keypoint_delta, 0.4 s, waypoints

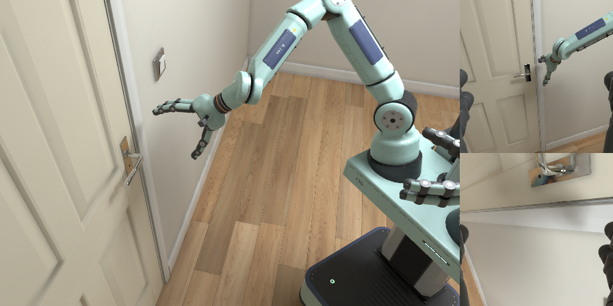R -142 876 936, -73 68 8, -60 -70 39, 152, tips 0 -92 177, 15 90 178, -15 90 178. L 407 604 569, -86 8 50, 50 -1 86, 152, tips 0 92 177, 15 -91 178, -15 -91 178. Camera 1950, 1 72 69, 100 -2 0

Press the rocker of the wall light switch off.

R532457626465485479562524602t500500500i500500500m500500500 L500500500500500499501500499
